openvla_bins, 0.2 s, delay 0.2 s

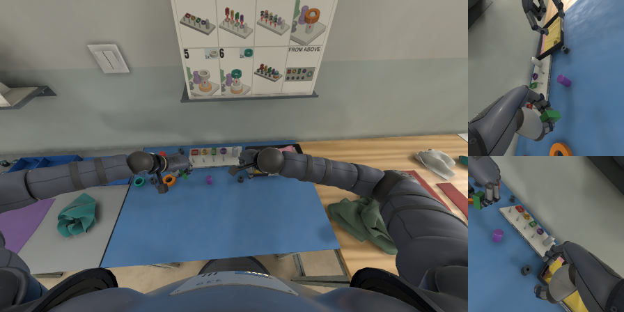R 51 58 639, 0 61 79, -33 -75 58, 50, tips 15 15 124, 24 79 125, 6 79 126, -10 40 66, -22 39 60. L -219 76 679, -13 48 87, -80 47 -38, 11, tips 15 -31 124, 24 -58 125, 7 -57 125, -10 -41 57, -22 -41 52. Base. Head 0 52. Camera 657, 0 -62 -79

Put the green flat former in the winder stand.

128 128 128 128 128 128 132 128 128 128 128 128 128 128 128 128 128 128 128 128 128 128 138 115 135 126 135 142 0 128 128 128 128 128 128 128 128 128 128 128 128 128 128 128 128 128 128 128 128
